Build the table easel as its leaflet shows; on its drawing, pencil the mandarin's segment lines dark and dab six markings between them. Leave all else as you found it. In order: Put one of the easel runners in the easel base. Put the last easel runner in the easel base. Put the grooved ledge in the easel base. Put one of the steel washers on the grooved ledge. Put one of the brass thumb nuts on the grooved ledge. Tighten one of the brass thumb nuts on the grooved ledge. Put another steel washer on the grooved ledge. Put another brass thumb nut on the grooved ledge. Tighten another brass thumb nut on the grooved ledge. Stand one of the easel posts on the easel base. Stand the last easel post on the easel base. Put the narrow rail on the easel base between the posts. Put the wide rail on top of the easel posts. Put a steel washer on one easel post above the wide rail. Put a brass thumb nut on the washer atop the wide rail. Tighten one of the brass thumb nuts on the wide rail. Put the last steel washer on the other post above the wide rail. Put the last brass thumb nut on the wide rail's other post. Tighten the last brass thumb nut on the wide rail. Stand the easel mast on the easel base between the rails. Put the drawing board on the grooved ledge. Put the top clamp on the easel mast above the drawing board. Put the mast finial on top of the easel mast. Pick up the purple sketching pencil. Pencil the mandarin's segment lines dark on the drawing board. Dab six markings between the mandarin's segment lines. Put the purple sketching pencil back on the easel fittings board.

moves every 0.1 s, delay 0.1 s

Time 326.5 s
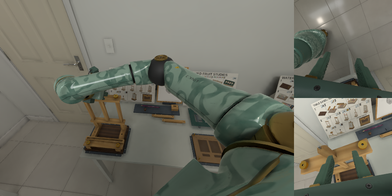C542 R447594364506569572597513480040e516547335 L372602239500600500429500571054e379550167 E465542

R555504513490514513497
R556504513490514513500
R556504513490515512500
R556504514490516512500
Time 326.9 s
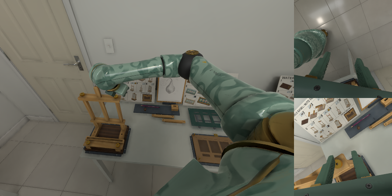C542 R470595369503579561587528460037e541546342 L372602239500600500429500571054e379550166 E465542

R556503514489516511500
R556503513489516510500
R555503512490516510500
R554503512490516509500
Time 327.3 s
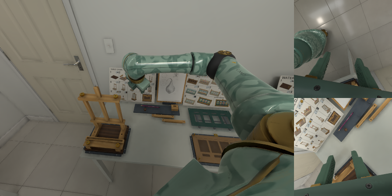C542 R493597375501588547570533437037e565547341 L372602239500600500429500571054e378550166 E465542

R555503512489516509497
R555502513489517508500
R554502512490517507500
R554503511489517506500
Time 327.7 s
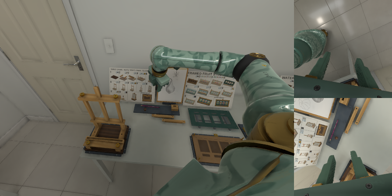C542 R516598380498594533548530418034e585546335 L372602239500600500429500571054e378550166 E465542

R555503509489517506500
R555502506489517506500
R555502503489517505500
R556503501489518504500
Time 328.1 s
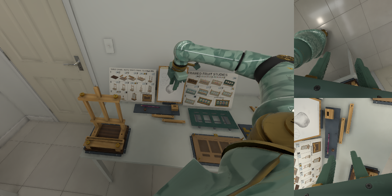C542 R539599384496598519523519405034e597544327 L372602239500600500429500571054e378550166 E465542

R556503499489518503497
R556503498489517502500
R555503498488517501500
R556503498488518501500
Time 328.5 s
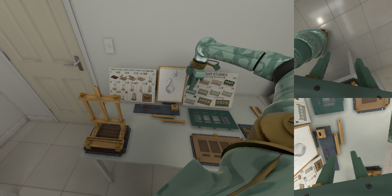C542 R563601384493600504497503400034e605543320 L372602239500600500429500571054e378550166 E465542

R556503498488518500500
R556503497488517499500
R552503498489516499500
R541502498491513499500
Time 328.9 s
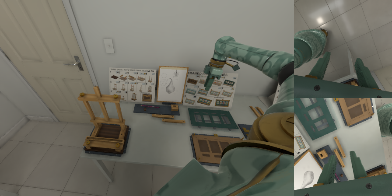C542 R587602383491599488472486405031e606543319 L372602239500600500429500571054e378550166 E465542

R528501499494509498500
R514501499497505498500
hold
hold
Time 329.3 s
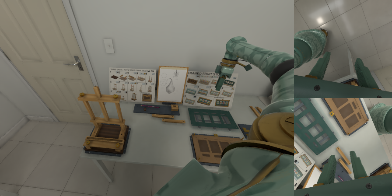C542 R600603383489597480458477412031e603544321 L372602239500600500429500571054e378550166 E465542

hold
B501498502
B505494507
B511488513
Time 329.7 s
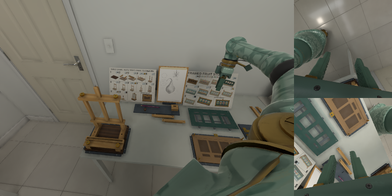C542 R600603383490597480458477412031e603544322 L372602239500600500429500571054e378550167 E465542

B516482520
B521477526
B525473531
B528469535
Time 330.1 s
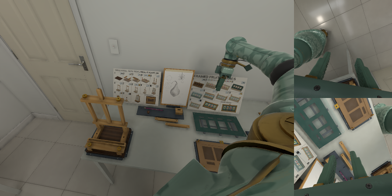C542 R600603383490597480458477412031e603544322 L372602239500600500429500571054e378550167 E465542

B530466539
B532464541
B533464541
B533465540
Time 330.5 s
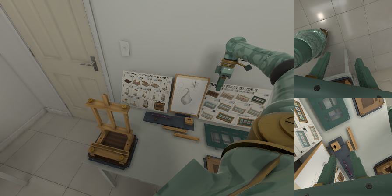C542 R600603383490597480458477412031e603544322 L372602239500600500429500571054e378550167 E465542

B531467538
B528469535
B524473531
B520478525
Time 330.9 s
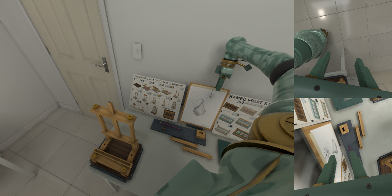C542 R600603383490597479458477412031e603544321 L372602239500600500429500571054e379550166 E465542

B515483519
B510488513
hold
hold
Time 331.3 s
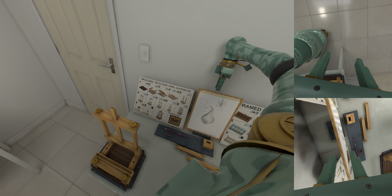C542 R600603383490597479458477412031e603544321 L372602238500600500429500571054e378550166 E465542

R500498498
hold
hold
hold
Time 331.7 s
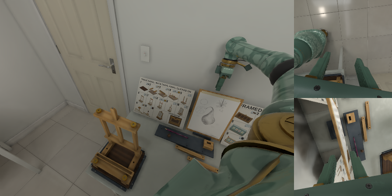C542 R600603383490597480458477412031e603544322 L372602239500600500429500571054e378550167 E465542

hold
hold
R497507499
R495515498500499499500
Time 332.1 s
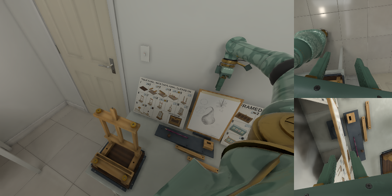C542 R600603383490597480458477412031e603544322 L372602239500600500429500571054e378550167 E465542

R496518497
R497517497
R498516496
R498515496
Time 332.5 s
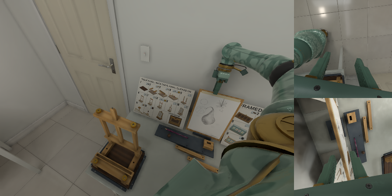C542 R598610382491597479458478412031e603545321 L372602239500600500429500571054e378550166 E465542

R500510498
hold
hold
hold
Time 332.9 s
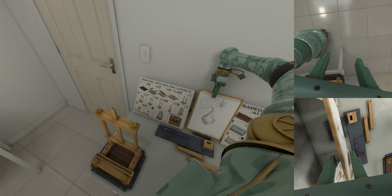C542 R598614381491597479458478412031e604546321 L372602239500600500429500571054e378550166 E465542

R500499499500500500469
hold
hold
hold
hold
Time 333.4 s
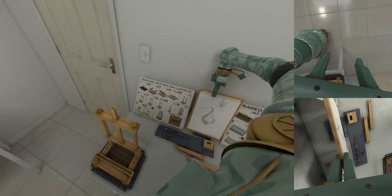C542 R598614381491597479458478412005e604546321 L372602239500600500429500571054e378550166 E465542

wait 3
R494480499
R487463496
R474463485
R466473477
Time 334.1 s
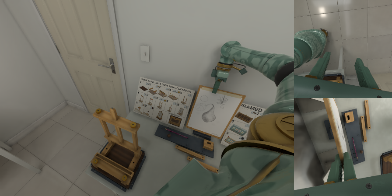C542 R594605380492598479458478412005e605544319 L372602239500600500429500571054e378550166 E465542

R482475487500500501500
R505475504
R527479520
R536485526
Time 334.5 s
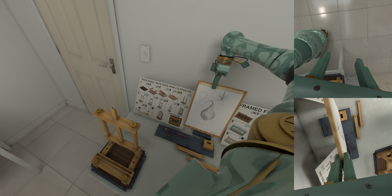C542 R590595377491597479458477412005e609541316 L372602239500600500429500571054e378550167 E465542

R525492517
R509496505
hold
hold
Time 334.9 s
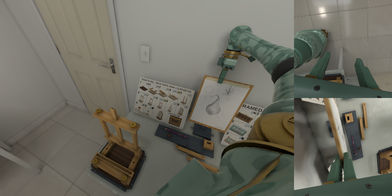C542 R599592383491597480458478412005e603542321 L372602239500600500429500571054e378550166 E465542

hold
R500500500 B499504502
B497511505
B495519509
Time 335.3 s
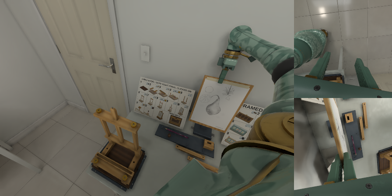C542 R598593383490597480458477412005e603542321 L372602238500600500429500571054e378550166 E465542

B494527513
B492534516
B490539518
B489543519
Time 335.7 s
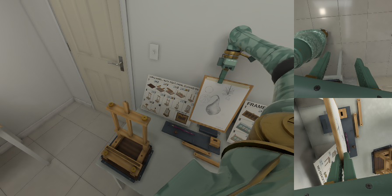C542 R599592383491597480458478412005e606542322 L372602239500600500429500571054e379550169 E465542

B488547521
B487548522
B488548522
B489546521
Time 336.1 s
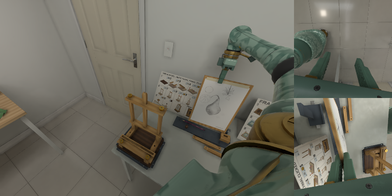C542 R599592383491598480458478412005e606542323 L372602239500600500429500571054e380550169 E465542

B489543520
B490539518
B492533515
B493526512
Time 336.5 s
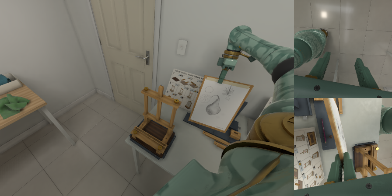C542 R599592383491598480458478412005e606542323 L372602239500600500429500571054e380550169 E465542

B495518509
B498510505
hold
hold
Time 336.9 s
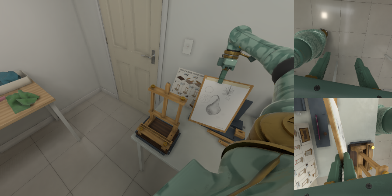C542 R599592383491598480458478412005e604542322 L372602239500600500429500571054e379550167 E465542

hold
hold
hold
hold
